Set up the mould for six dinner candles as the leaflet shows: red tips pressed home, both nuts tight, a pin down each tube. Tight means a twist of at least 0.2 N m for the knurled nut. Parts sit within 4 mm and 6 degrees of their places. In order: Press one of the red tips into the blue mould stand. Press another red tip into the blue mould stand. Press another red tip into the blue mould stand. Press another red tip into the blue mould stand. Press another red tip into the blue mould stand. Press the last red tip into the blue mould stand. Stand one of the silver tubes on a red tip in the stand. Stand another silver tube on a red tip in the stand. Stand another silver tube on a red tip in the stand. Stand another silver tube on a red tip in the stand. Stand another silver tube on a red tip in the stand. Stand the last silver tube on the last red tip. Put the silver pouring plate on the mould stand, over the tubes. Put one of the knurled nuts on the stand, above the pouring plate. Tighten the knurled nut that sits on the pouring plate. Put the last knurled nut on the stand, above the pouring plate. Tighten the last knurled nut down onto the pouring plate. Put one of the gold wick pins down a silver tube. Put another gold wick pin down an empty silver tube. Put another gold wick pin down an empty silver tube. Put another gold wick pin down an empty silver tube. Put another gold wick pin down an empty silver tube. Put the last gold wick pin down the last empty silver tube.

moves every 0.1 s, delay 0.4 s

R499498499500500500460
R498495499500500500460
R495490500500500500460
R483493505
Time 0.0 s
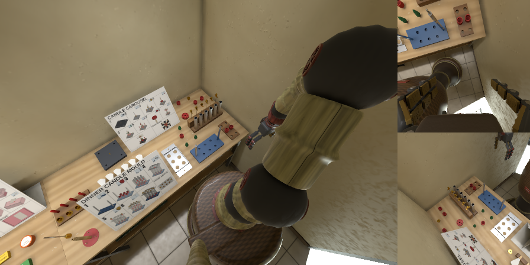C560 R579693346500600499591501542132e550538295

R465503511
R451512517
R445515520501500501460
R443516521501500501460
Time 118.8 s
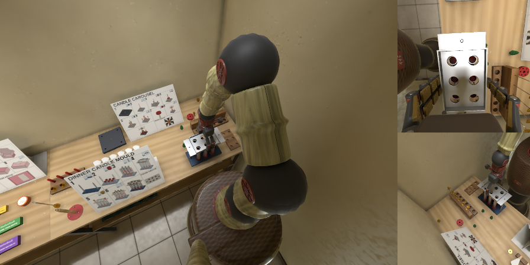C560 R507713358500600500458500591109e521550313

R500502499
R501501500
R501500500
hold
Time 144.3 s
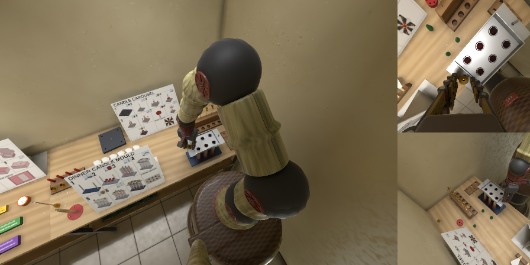C560 R485709348500600500597500474034e511548305

R502499501500438500500
R502498501500438500500
R502498500501439500500
R501498500501439500500
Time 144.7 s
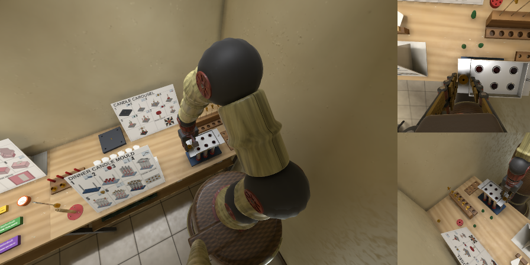C560 R485709348500600500580500559034e511548305

R501499500501439500500
R501499501500439500500
R501499501500439499500
R500498501501439500500
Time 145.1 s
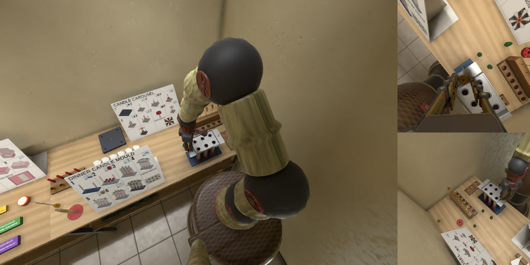C560 R486709348500600500492500600034e511548305

R500498500501439500487
R500498499500439500500
R500499499500443500500
R501499500500464500500
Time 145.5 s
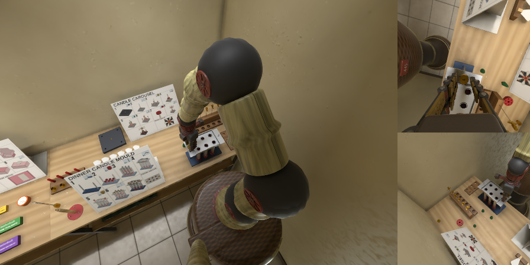C560 R485709349500600500424500565034e511548306

R502499499500486500500
R502498499500498500493
hold
hold
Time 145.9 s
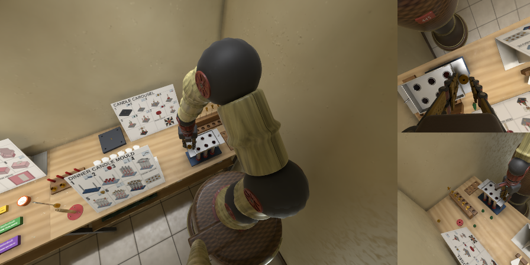C560 R485709349500600500401500483028e511548306

hold
R503498499500525500500
R503498499500550500500
R503498500500561500500
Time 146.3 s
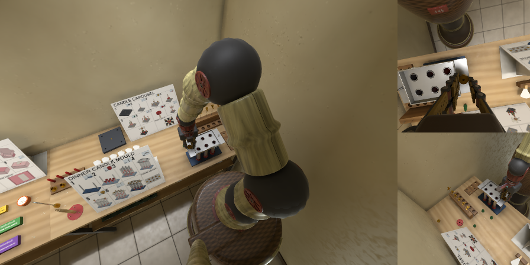C560 R485709349500600500404500471025e511548305

R503498499500562500500
R503498499500561501500
R503498499500561501500
R503498498499561501500
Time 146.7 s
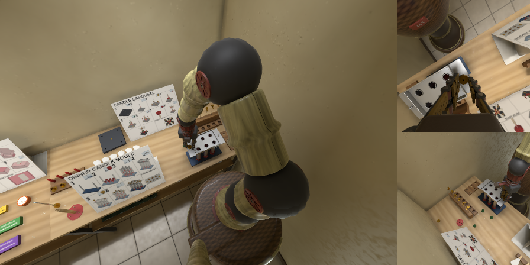C560 R485709349500600500401500517024e511548305

R502498498499561500500
R502498498499562500500
R502498498500562500500
R501498498500561500500
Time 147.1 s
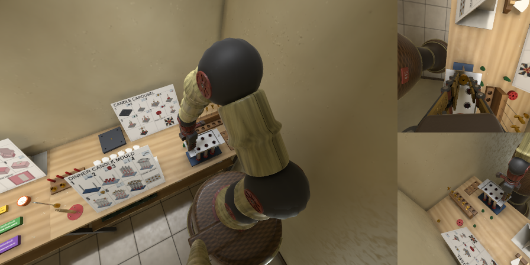C560 R486709349500600500462500592024e512548305

R501498498499561501500
R501498499499561501500
R501498499500561501500
R500498499500562500500
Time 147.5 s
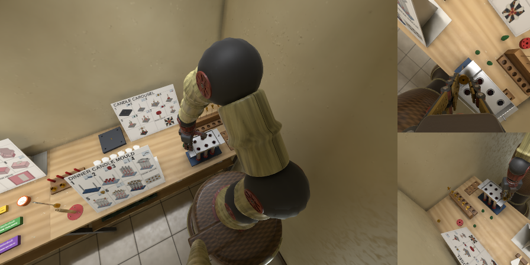C560 R486709348500600500548499587024e511547305

R500498500500562501500
R500498500500561501500
R500498500500561501500
R500498500500561501500
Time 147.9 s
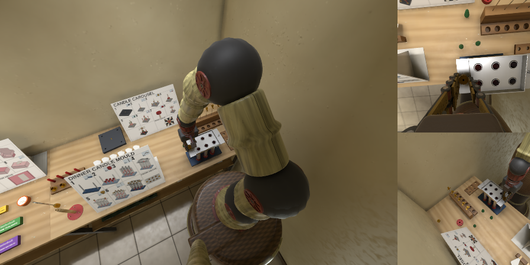C560 R485709348500600500599500517024e511547305

R501498501500561501500
R501498501500561501500
R501499501500562500500
R501499501500562500500
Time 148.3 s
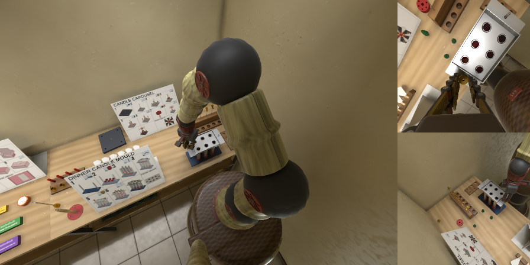C560 R485709348500600500582500442024e511548305

R502498501500561500514
R502498501500561500510
R502498501500557500500
R502498501500536500500
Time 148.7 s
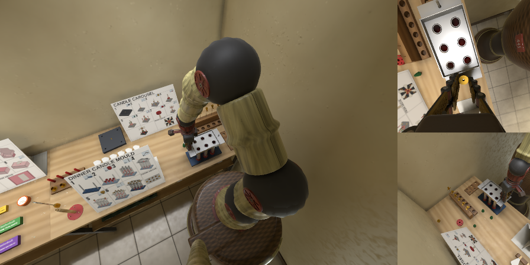C560 R484709348500600500505500400024e511548306

R502499500500514500500
hold
hold
hold
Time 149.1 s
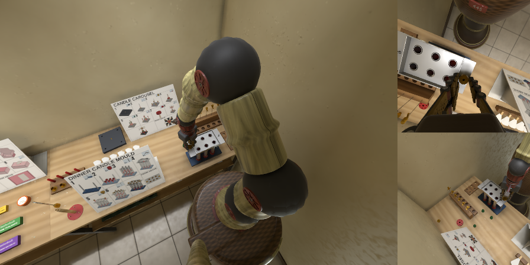C560 R485709349500600500430500429029e511548306

hold
hold
hold
R501498499501475500500
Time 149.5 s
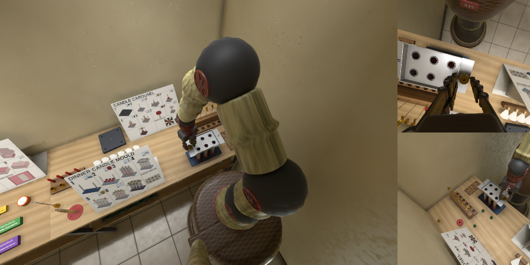C560 R485709349500600500426500433034e510548306

R501498498501450500500
R501498498500439500500
R501499498500439500500
R501499499500439500500
R502499498500439500500
R502498498500439500500
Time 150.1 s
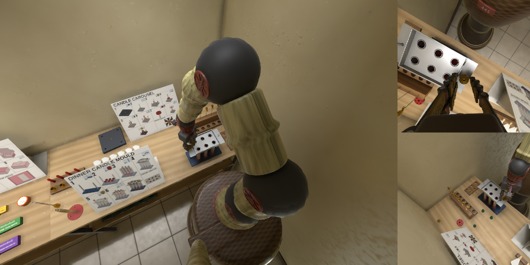C560 R484709349500600500454500411034e510548306

R503498498500439500500
R503498499500439500500
R503499499500439500500
R502499500501439500500
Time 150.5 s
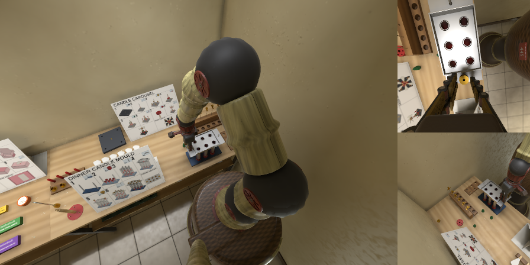C560 R484709348500600500541500409034e510548306

R502499500501439500500
R502498500501439499500
R503498500500439499500
R502499500500439500500
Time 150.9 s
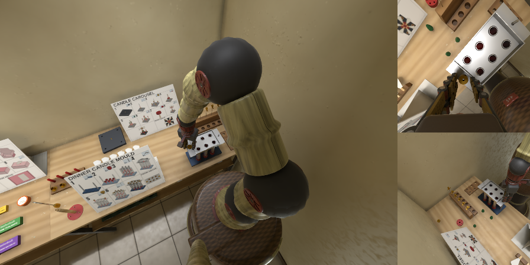C560 R485709348500600500599500485034e511547305

R502499500500439500500
R502499500501438500500
R502498501501438500500
R502498500500439499500
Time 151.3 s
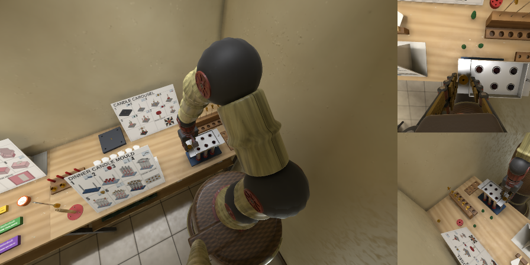C560 R485709348500600500573500568034e511547306

R501498501500439499500
R500499501501439500500
R500499501501439500500
R501499500500439500500
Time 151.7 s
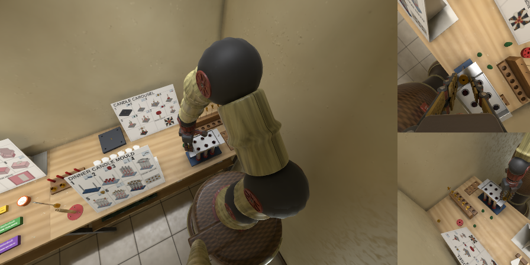C560 R486709348500600500503500600034e511547306

R501498499500439500487
R500498500500439500500
R500498499500443500500
R500499499500464500500
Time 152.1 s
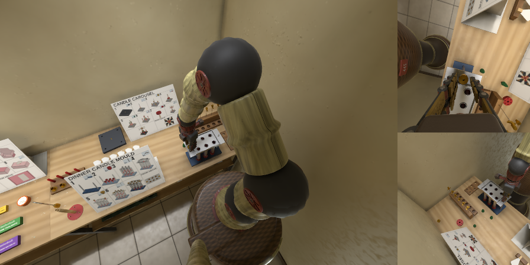C560 R485709349500600500424500565034e511548306

R501499500501486500500
hold
hold
R502498500500501500493
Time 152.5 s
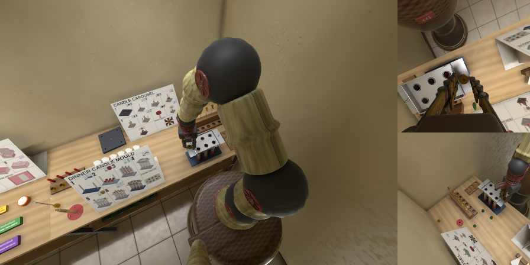C560 R485709349500600500403500476033e511548306

hold
hold
R503498500500525501500
R503498500500550501500
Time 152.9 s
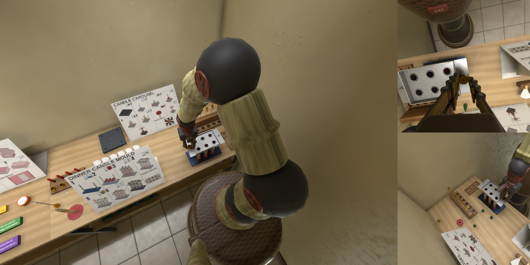C560 R485709349500600500404500471025e511548306

R503498500500561500500
R503498499499562500500
R503498499499562500500
R503498499500562500500
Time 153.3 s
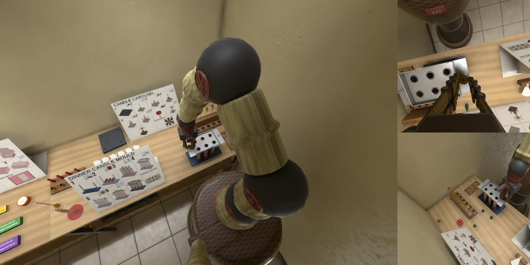C560 R485709349499600500400499494024e511548306

R503498498500562500500
R503498498500561500500
R502498498499561501500
R502498498499561501500
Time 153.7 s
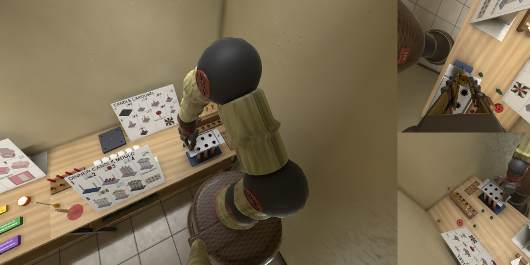C560 R485709349500600500425500567024e511548306

R501498498500561500500
R501498498500561500500
R501498499499562501500
R501498499499562501500
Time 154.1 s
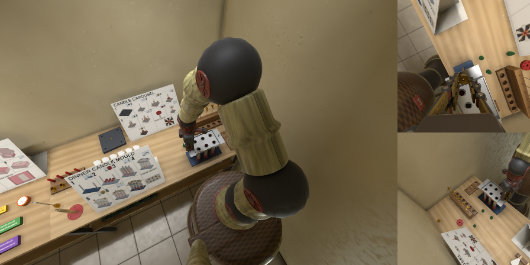C560 R486709348500600500517500599024e511547306

R500498499500561501500
R500498499500561501500
R500498500500561501500
R500498500500561501500
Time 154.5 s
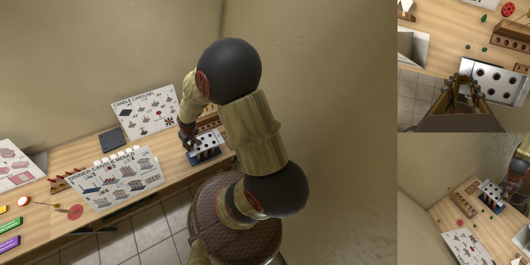C560 R485709348500600500588500548024e511548306

R500498500500562501500
R500498501500562501500
R501498501500561501500
R501498501500561501500
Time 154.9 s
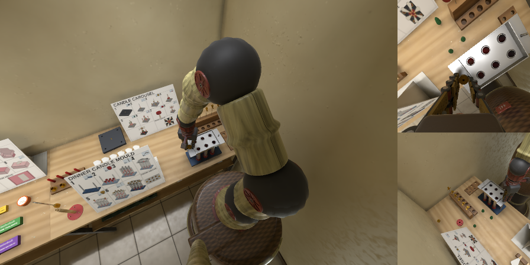C560 R485709348500600500596500472024e510548306

R501498501500561500500e501502500
R501498501500561500515
R502497501500561500510
R502497501500557500500
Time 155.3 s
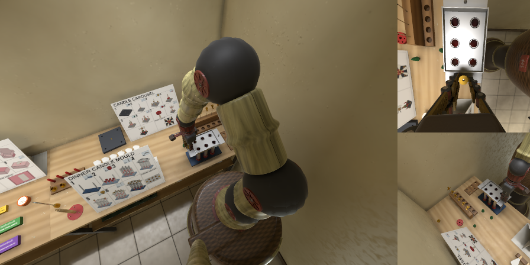C560 R485709348500600500528500404024e510548306

R502497501500536500500
R502497501500514500500
hold
hold
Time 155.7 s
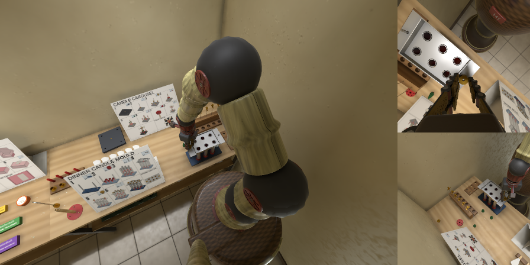C560 R485708348500600500443500418024e511547306

hold
hold
hold
R502499499
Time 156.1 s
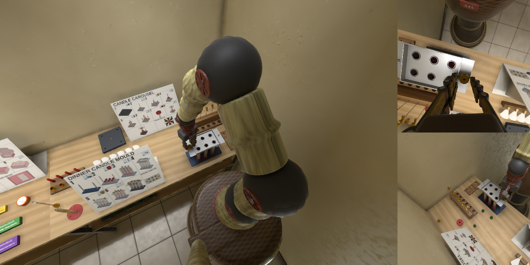C560 R485708349500600500426500433034e511547306

R502499498
hold
hold
hold
R501499499501475500500
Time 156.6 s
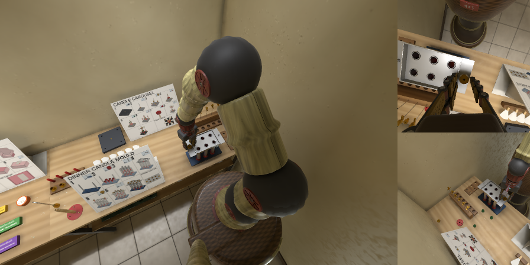C560 R485708349500600500426500432034e511547306

R501499499501450500500
R501498499500440500500
R501498499500439500500
R501499499500439500500
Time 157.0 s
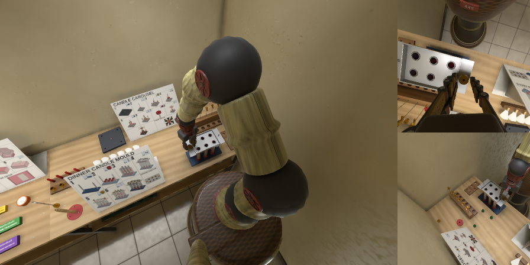C560 R485708349500600500429500430034e511547306

R502499498500439500500
R502498498500439500500
R502498498500439500500
R502498499500439500500
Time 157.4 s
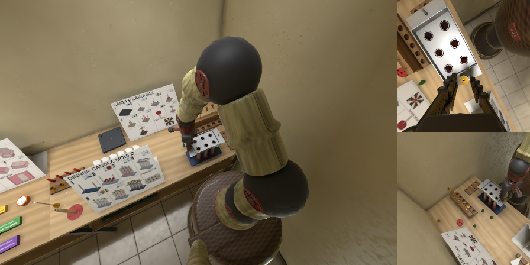C560 R485708348500600500519500402034e511547305

R503499499500439500500
R503499500501439500500
R503499500501438500500
R502498500500438500500
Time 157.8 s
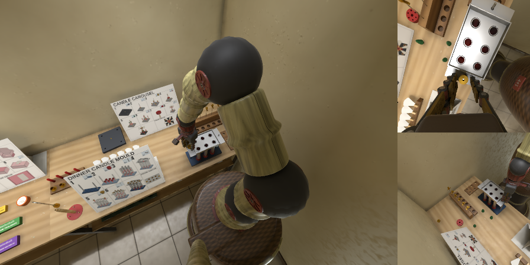C560 R485708348500600500588500453034e511547305

R502498500500439499500
R502498500501439499500
R502499500501439500500
R502499500500439500500
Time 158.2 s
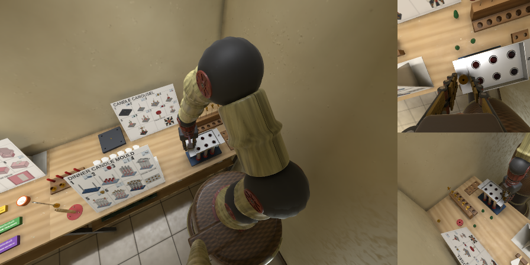C560 R485708348500600500595500530034e511547305

R502499501500439500500
R502498501501439500500
R501498501501439500500
R501499500501439499500
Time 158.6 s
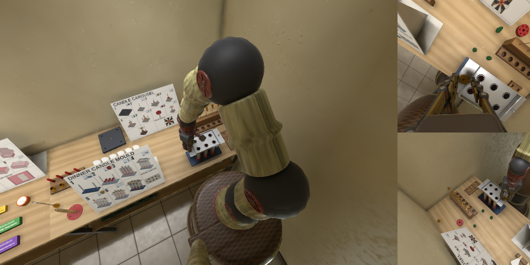C560 R486708348500600500536500593034e511547305

R500499500500439499500
R500499500500439500500
R500498500500439500481
R501498499501439500500
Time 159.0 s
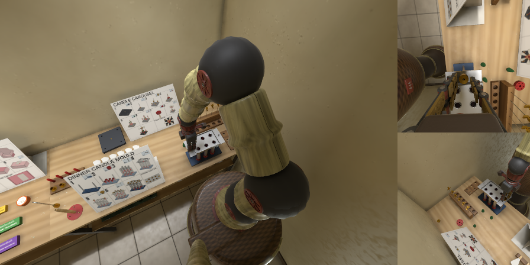C560 R486708349500600500450500587034e511547305

R501498499501443500500
R501499499500464500500
R501499500500486500500
hold
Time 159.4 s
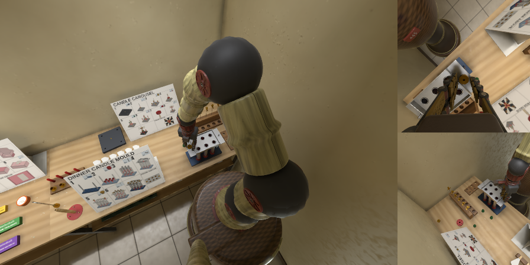C560 R485708349500600500401500515034e511547305

hold
hold
hold
R503498500500521500500
